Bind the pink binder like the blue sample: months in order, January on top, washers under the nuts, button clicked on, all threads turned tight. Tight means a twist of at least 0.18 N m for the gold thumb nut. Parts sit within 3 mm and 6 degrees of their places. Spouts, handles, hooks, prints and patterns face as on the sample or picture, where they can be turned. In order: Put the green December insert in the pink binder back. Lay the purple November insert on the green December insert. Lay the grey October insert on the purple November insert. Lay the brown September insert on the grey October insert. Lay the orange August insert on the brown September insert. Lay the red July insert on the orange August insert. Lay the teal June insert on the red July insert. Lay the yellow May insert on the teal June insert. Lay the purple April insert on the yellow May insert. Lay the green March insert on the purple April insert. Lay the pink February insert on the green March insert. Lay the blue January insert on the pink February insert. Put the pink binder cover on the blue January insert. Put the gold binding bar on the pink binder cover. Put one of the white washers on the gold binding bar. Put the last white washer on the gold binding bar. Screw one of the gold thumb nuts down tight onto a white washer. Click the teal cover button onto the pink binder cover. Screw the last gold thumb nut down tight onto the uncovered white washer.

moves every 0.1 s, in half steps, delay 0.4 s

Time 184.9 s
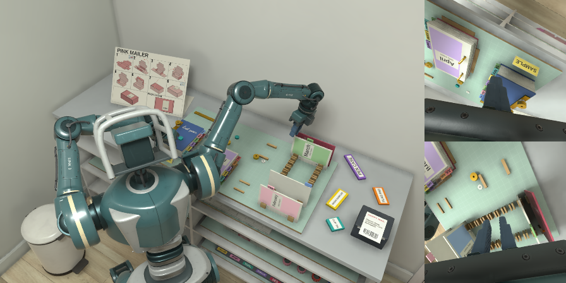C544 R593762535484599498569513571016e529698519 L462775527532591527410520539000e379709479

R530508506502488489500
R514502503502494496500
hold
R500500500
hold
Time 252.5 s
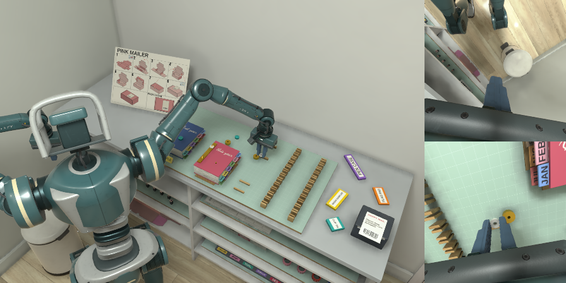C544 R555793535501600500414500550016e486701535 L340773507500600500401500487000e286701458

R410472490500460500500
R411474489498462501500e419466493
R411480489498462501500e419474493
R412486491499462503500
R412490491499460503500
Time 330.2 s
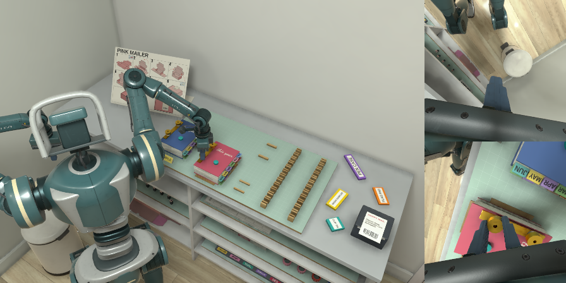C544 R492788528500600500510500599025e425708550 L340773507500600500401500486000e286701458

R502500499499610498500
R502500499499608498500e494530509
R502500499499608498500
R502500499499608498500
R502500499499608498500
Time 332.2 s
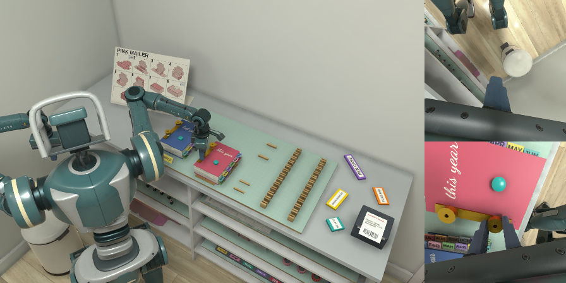C544 R492788528501600500489500401026e422731557 L340773507500600500401500487000e286701458

R500500500498434501500
R500500500500404500500
R500500500500394500500e498472494
R500500500500392500500
R500500500500392500500
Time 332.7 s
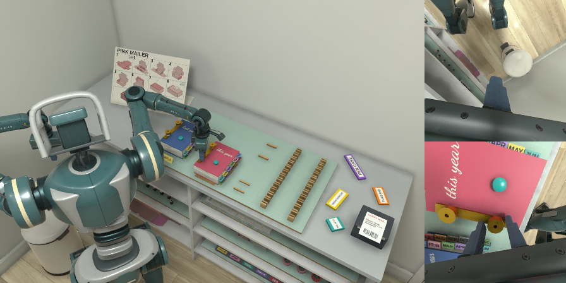C544 R492788528501600499501499400036e422730557 L340773507500600500401500487000e286701458

R500500500500392500500
R500500500500390500500
R500500500500390500500e502468492
R500500500498392501500
R500500500498392501500
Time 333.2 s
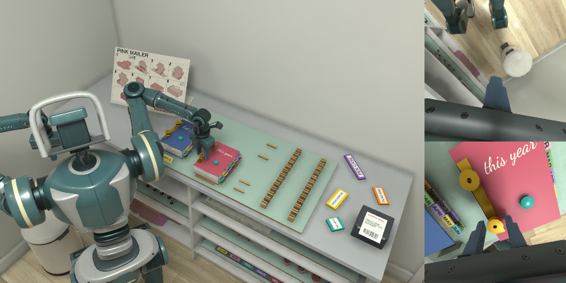C544 R492788528501600500583499444036e422724555 L340773507500600500401500487000e286701458

R500500500500392500500e504468488
R500500500500392500500
R500498500500392500500
R500498500500392500500
R500500500500392500500e509462485
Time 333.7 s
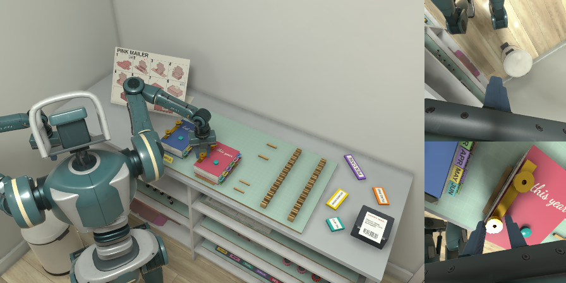C544 R493788528501600500592499538036e423716553 L340773507500600500401500487000e286701458

R500500500498392501500
R500500500498392501500
R500500500500392500500e510464479
R499500498500392500500
R500500500500392500500
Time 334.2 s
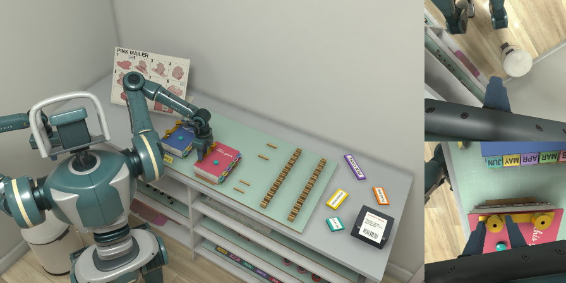C544 R492788528501600501520499598036e425707549 L340773507500600500401500487000e286701458

R500500500498392501500e515460476
R500500500498392501500
R500500500500392500500
R500500500500416500500
R500500500500458500500
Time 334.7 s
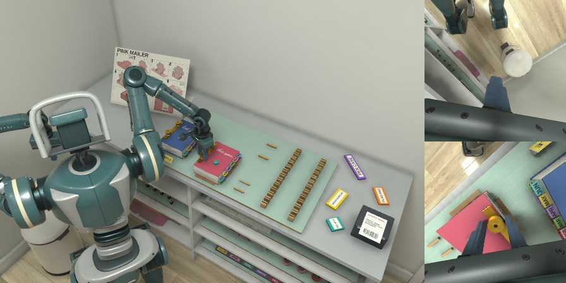C544 R493788528501600500430500571036e428697544 L340773507500600500401500487000e286701458

hold
hold
R500500500500500500464
hold
hold
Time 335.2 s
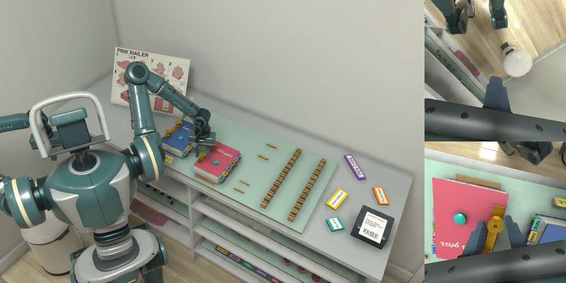C544 R493788528500600500401500511036e431691539 L340773507500600500401500487000e286701458

hold
R500500500500524500500
R500500500500566500500e489522517
R500500500500596500500
R500500500499606498500
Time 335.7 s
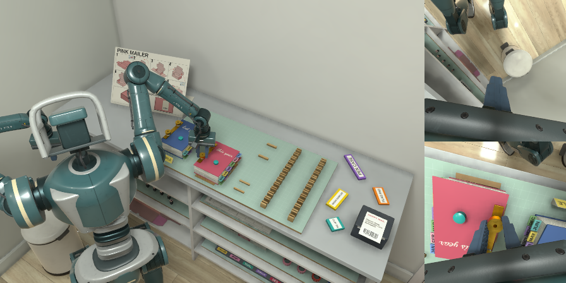C544 R492788528500600500401500511025e431691539 L340773507500600500401500487000e286701458

R500500500499608498500e484540527
R500500500499608498500
R502500499499608498500
R500500500499608498500
R500500500499608498500
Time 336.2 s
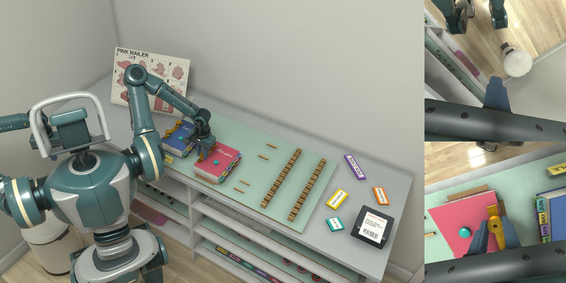C544 R492788528500600500430500572025e427699545 L340773507500600500401500487000e286701458

R500500500499608498500e490534514
R500500500499608498500
R500500500499608498500
R500500500499608498500
R500500500499608498500
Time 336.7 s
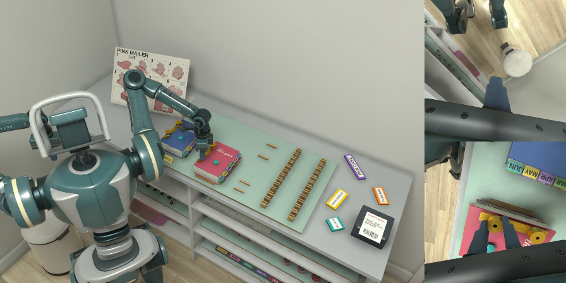C544 R492788528500600500521500598025e424709550 L340773507500600500401500487000e286701458

R502500499500608500500e497526509
R502500499500608500500
R503500501499608498500
R503500501499608498500
R502500499499608498500e497524507
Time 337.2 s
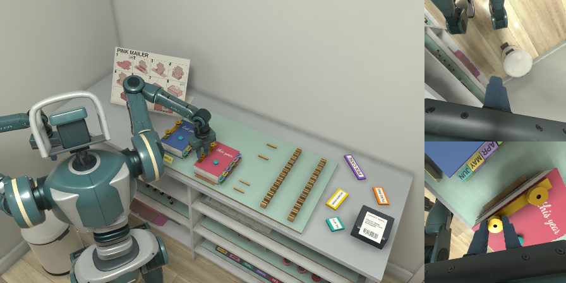C544 R492788528501600500593499537025e423718554 L340773507500600500401500487000e286701458

R502500499499610498500
R502500499499610498500
R502500499499608498500
R502500499499608498500
R502500499499608498500
